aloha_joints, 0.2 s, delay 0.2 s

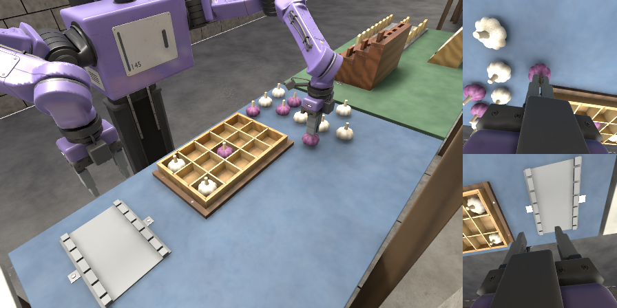R joints 156 58 21 113 -39 -88 56, 453 -340 172, 0 0 -100, 1 -100 0, 60. L joints 104 31 57 71 -45 -84 58, 611 227 64, 0 0 -100, 2 -100 0, 8. Torso joints 709. Base. Camera 933 -426 582, -55 51 -66, 71 70 -5
[1.823, 0.547, 0.990, 1.241, -0.782, -1.459, 1.005, 0.09, 2.730, 1.008, 0.360, 1.967, -0.682, -1.528, 0.981, 0.64, 0.709, 0.000, 0.000, 0.000]

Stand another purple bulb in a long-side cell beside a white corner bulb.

[1.928, 0.476, 1.019, 1.335, -0.706, -1.540, 1.181, 0.07, 2.728, 1.008, 0.361, 1.964, -0.683, -1.527, 0.979, 0.64, 0.709, 0.000, 0.000, 0.000]
